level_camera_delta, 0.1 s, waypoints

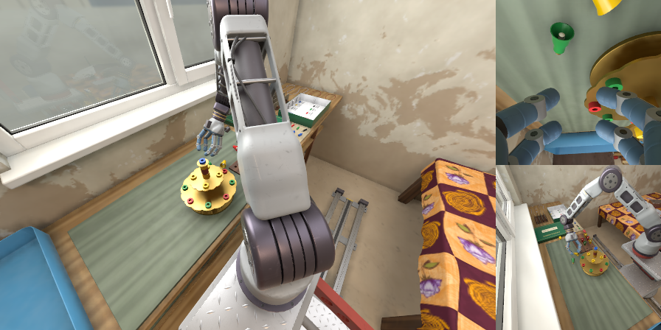R -190 488 578, -40 79 -46, 74 -2 -68, 34, tips 19 -25 146, 18 25 147, -18 25 146, -18 -25 146. Base. Head -53 45. Camera 623, 0 71 71, 100 0 0

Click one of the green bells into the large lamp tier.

R497547522495544510501t500500500i500500500m500500500r500500500 B500500500
